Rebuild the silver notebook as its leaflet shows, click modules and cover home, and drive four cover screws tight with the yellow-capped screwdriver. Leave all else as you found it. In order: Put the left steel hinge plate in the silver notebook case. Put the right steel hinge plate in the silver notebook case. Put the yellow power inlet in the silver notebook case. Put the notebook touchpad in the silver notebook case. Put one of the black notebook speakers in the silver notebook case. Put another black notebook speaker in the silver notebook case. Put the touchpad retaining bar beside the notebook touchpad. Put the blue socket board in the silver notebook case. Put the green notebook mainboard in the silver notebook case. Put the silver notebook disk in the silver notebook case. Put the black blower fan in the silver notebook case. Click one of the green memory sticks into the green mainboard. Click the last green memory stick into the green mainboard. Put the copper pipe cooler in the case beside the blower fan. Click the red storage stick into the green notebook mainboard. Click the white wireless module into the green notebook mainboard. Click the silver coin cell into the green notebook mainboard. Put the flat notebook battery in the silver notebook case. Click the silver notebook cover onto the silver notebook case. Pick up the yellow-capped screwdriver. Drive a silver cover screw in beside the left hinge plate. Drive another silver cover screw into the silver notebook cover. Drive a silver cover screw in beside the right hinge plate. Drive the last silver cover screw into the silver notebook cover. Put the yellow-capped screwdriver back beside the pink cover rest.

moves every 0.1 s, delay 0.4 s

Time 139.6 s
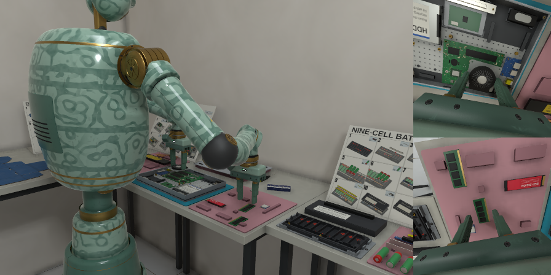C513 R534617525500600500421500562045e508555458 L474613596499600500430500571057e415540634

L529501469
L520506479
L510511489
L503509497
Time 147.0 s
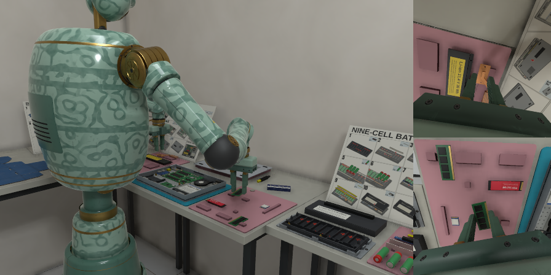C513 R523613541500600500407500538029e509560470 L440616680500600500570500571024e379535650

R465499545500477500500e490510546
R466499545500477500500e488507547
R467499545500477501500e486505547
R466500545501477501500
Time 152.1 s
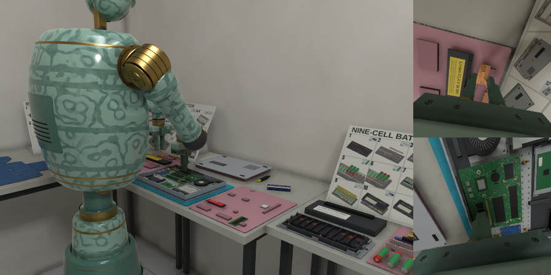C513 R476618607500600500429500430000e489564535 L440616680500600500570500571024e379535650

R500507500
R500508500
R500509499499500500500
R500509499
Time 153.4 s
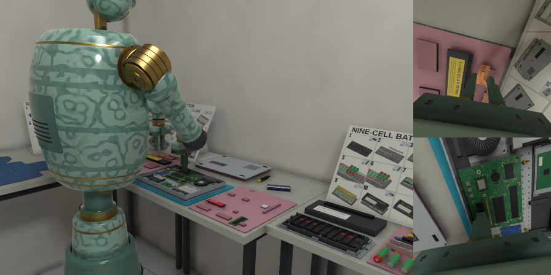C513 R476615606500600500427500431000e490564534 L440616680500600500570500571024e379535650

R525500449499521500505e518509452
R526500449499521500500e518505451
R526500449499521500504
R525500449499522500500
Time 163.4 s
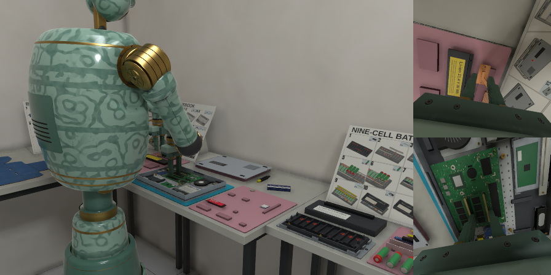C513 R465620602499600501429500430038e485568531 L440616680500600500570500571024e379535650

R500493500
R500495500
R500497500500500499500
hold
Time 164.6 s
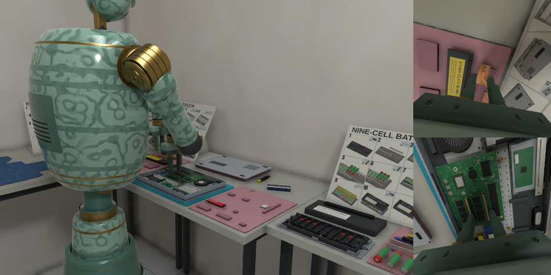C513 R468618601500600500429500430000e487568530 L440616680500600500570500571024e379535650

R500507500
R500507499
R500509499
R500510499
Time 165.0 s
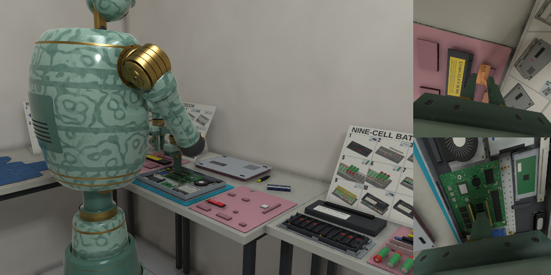C513 R469619600500600500429500430000e487568529 L440616680500600500570500571024e379535650

hold
hold
hold
R500499499 L501509501500500500490
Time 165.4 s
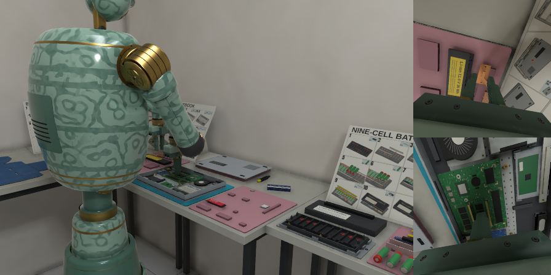C513 R469619600500600501429501430000e487568529 L440616680500600500570500571024e379535650

R501488497499500500510 L502517502500501500500
R508479486500500500507 L502516501
R516477472500500500510 L500510500
R523486460 L500505499
R527494454500500500507 L500502500500500500486
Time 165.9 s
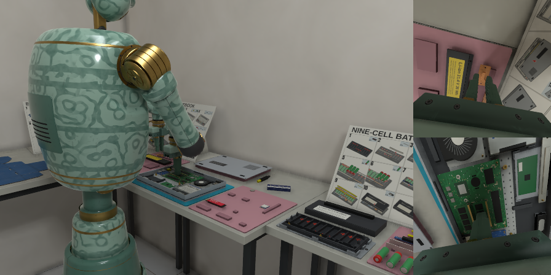C513 R469616599500600500429500430010e487568529 L440621680500600500571500571014e381537649

R528499451e523503451
R528500451499500500506e520501450
R529500450e519497449
R529500450499500500506e518493448
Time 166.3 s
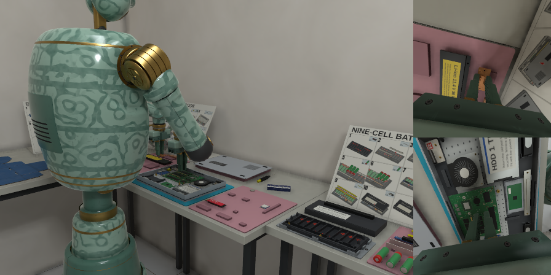C513 R477611585500600501429501430016e497570515 L440622680500600500571500571007e382538648

R529500451e516489448
R529500450499499500505e514485447
R529500451e511481447
R528500452499500500505e508478449
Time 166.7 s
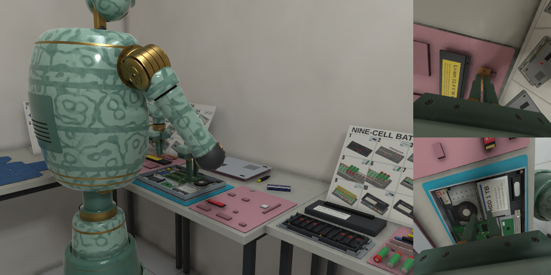C513 R489611564500600501429501430028e504569494 L440622680500600500571500571007e382538648

R526500456e506477453
R521502463
R514509475
R507514487
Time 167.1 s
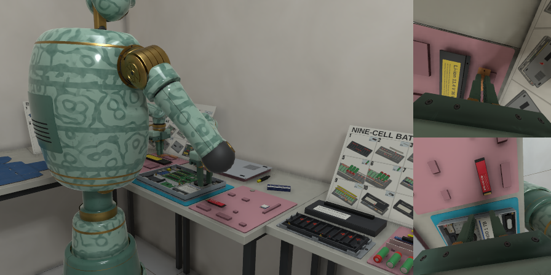C513 R501611543500600500429500429038e509561471 L440622680500600500571500571007e382538648

R503510495
hold
R500500500
hold
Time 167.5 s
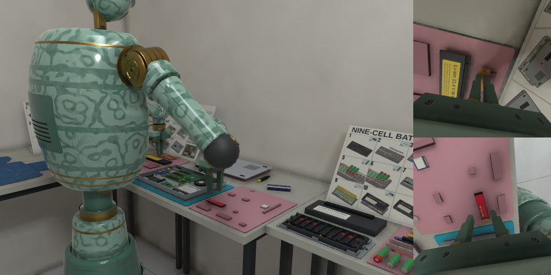C513 R507616532500600500429500429038e509556460 L440622680500600500571500571007e382538648

R500500500500499500500
R500500500
L500496499
L500486499
L503478493
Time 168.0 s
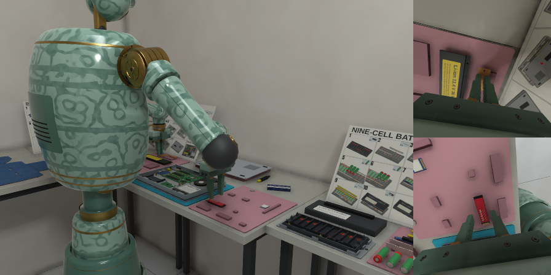C513 R507616531500600500429500429038e508556459 L440622680500600500571500571007e382538648

L510477480e494487506
L517482466
L522491457
L525498453
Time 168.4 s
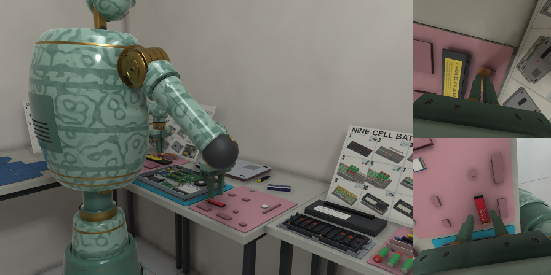C513 R508616532500600500430500429038e508556459 L441618679500600500571500571007e380536649

L525500452
L525500452
L524500452500501501500
L525500452
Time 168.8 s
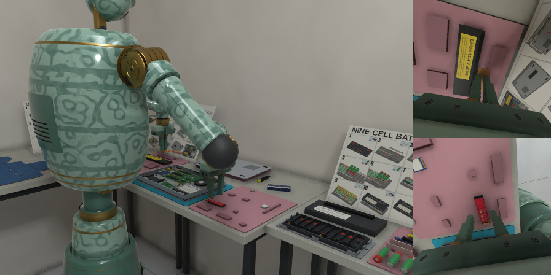C513 R507616532500600500430500429038e508556459 L451613660500600500571500571007e382534650

L525499452
L525499452
L525499452
L524500453499501500500
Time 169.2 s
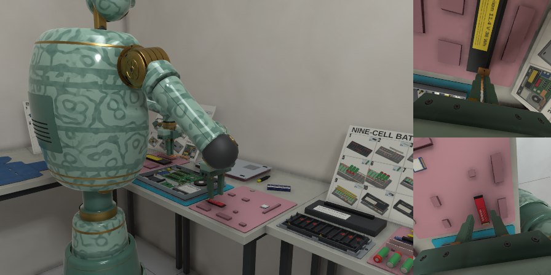C513 R507616532500600500430500429038e508556459 L461613640499600500571500570007e391536647

L524500452
L525500452
L525500452
L523499455
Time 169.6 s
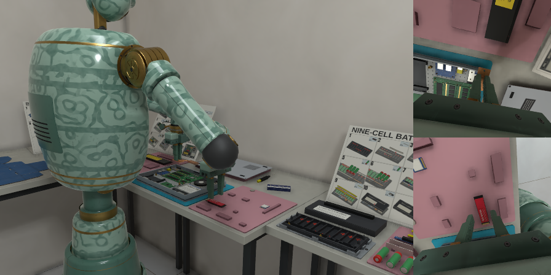C513 R507616532500600500430500429038e508556459 L471613620499600500572501570007e403539642

L522499458
L517503466
L510509479
L504510491
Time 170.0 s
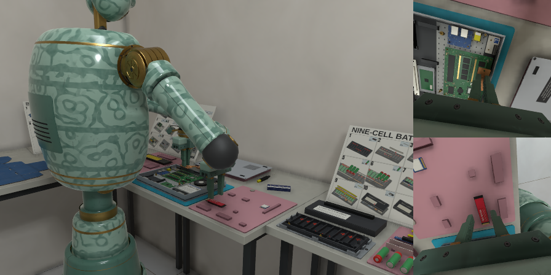C513 R508616531500600500430500429038e509556459 L480613602499600500572501569007e416541632

L501505498
hold
hold
hold
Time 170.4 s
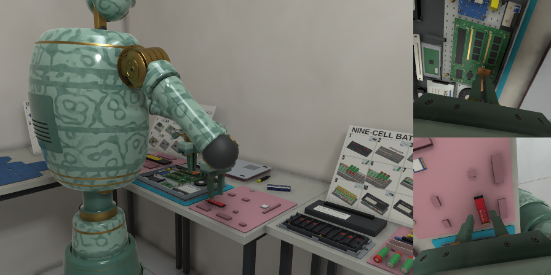C513 R508616531500600500430500429038e508556459 L485616592499600500572501569007e423543625

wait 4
L499504500500500499500
L499508501500499499500
L499509501
L499507500
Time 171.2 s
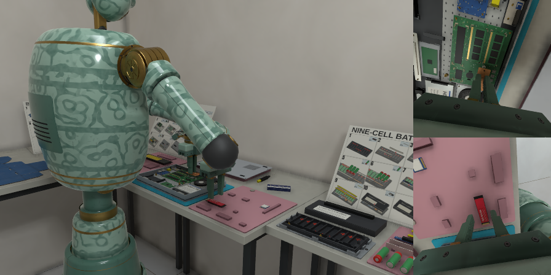C513 R508616531500600500430500429038e508556459 L485617592500600500572500569007e423543625

L500505499501500499500
L500504499
hold
hold
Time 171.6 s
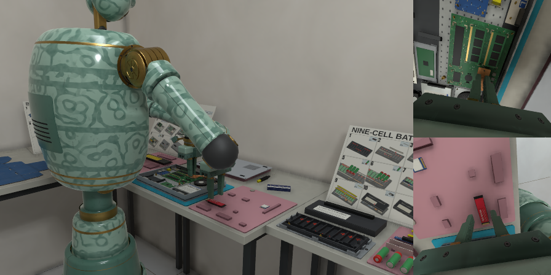C513 R508616532500600500430500429038e508556459 L485620592500600500571500570007e422545624

hold
L499501500499500500510
L499501500500500500503
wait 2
L500501500
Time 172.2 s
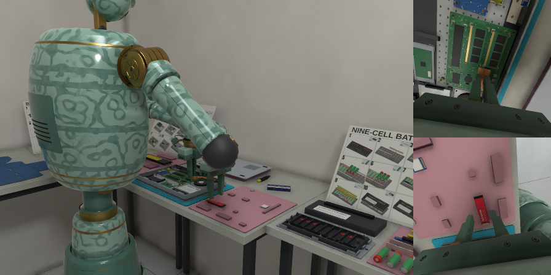C513 R507616532500600500430500429038e508556459 L485621592501600501571499570007e422545624

hold
hold
hold
hold
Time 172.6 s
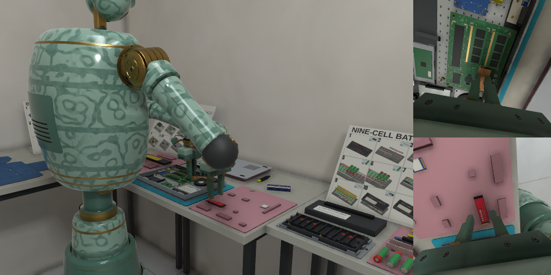C513 R507616531500600500430500429038e508556459 L485621592501600501571499570010e422545624

R500507499500499500491 L500490500e502492505
R500515498500498500500 L498480503500500500507
R500515498 L489478516
R499511499 L477484531499500500510
R499505500 L470491541
R499501500500500500471 L468497546500499501507
L467500546
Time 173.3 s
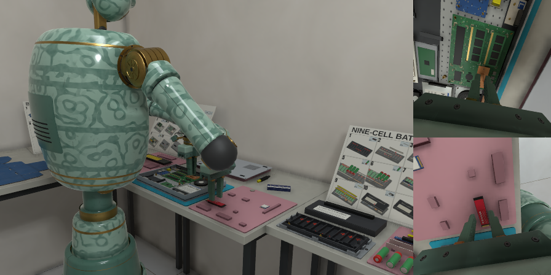C513 R508620531500600500431500428029e507557459 L484616593501600501571499570017e420541628

L466500546500500501508
L467500546
L467500546500500500508
R500500500 L467499546
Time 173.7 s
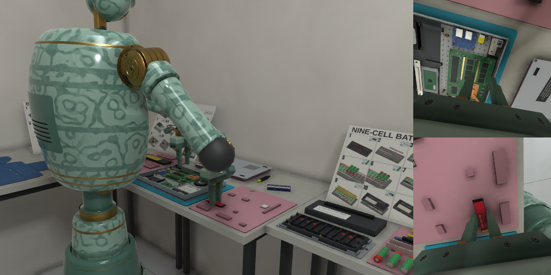C513 R507622531500600500431500428021e506558459 L472613611501600500571499571032e405539641

L467499546500500500508
L467500546
L467500545500499501507
L468500543
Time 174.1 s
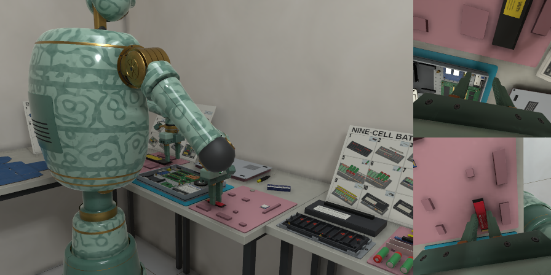C513 R508622531500600500431500428021e506558459 L457613633501600500571499570048e388536648

L473500538
L481506527
L489511515
L496509505
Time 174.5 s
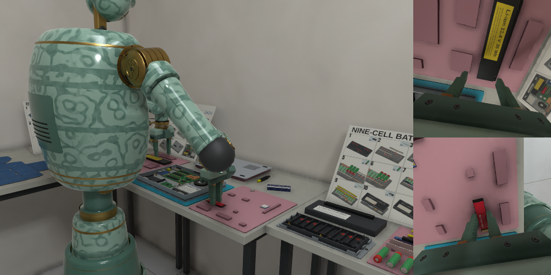C513 R508622531500600500431500428021e506558459 L445613650500600500570500571063e375533651

hold
hold
hold
hold
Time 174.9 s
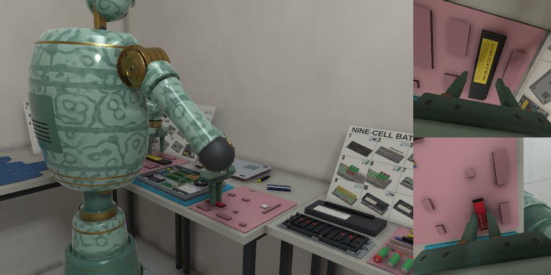C513 R508622531500600500431500428021e506558459 L438616660500600499570501571063e371533651

R500490500
R498481502
R490478512
R481481524
R475488535500501500500
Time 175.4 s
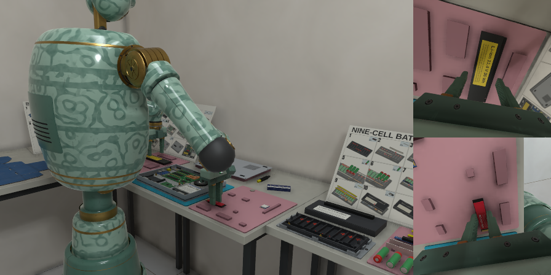C513 R507622531500600500431499428021e507557459 L438616660500600500570500571063e371534651

R471495540e492525544
R469499542e488525547
R468500542500501500500e487520548
R468500543e486516549
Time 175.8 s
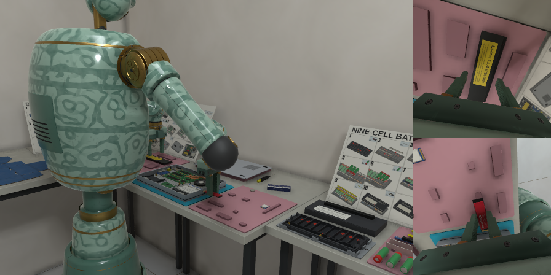C513 R503613538500600500431500428021e509560468 L438616660500600500570500571063e371534651

R469499543e485513548
R469499542e483510547
R469499542501501500500
R468500542
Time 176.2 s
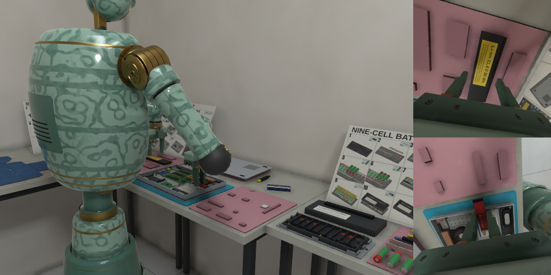C513 R490613556500600499430499429021e503569488 L438616660500600500570500571063e371533650

R468500542
R471499539
R475500534501501501500e477498534
R483506522
